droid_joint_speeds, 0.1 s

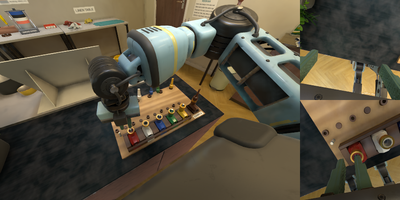R joints 141 22 -100 115 -78 80 -75, 419 -46 133, 0 0 -100, -26 -97 0, 17. L joints 153 58 -94 116 113 -101 60, 437 271 262, 0 0 -100, 0 -100 0, 110. Torso joints 278. Base. Head -29 48. Camera 221 -39 467, 59 -32 -74, -48 -88 0

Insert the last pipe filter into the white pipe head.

[-0.28, -0.32, -0.06, -0.42, -0.27, -0.06, -0.83, 0.84, 0.01, -0.01, 0.01, 0.02, 0.01, 0.00, 0.03, 0.00, 0.002, 0.000, 0.000, 0.00, 0.00, 0.00]
